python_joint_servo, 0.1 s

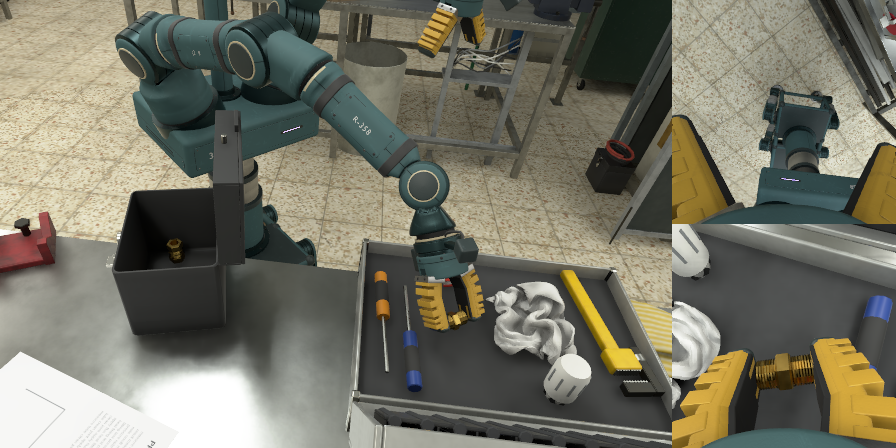R joints -15 72 -14 47 -44 32 54, 848 -95 1000, 65 -18 -74, -26 -97 0, 35. L joints -12 21 0 85 -20 79 17, 546 173 1246, 0 0 -100, 0 -100 0, 87. Torso joints 155. Camera 1051 -539 1537, -56 52 -64, 64 77 7
right.servo_j([-0.255, 1.257, -0.236, 0.818, -0.776, 0.563, 0.947])
right.gripper.move(0.035)
left.servo_j([-0.213, 0.363, 0.003, 1.485, -0.349, 1.383, 0.298])
left.gripper.move(0.087)
torso.move(0.155)

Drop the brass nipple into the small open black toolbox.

right.servo_j([-0.283, 1.123, -0.246, 0.959, -0.776, 0.561, 0.942])
right.gripper.move(0.004)
left.servo_j([-0.212, 0.365, 0.003, 1.484, -0.349, 1.383, 0.298])
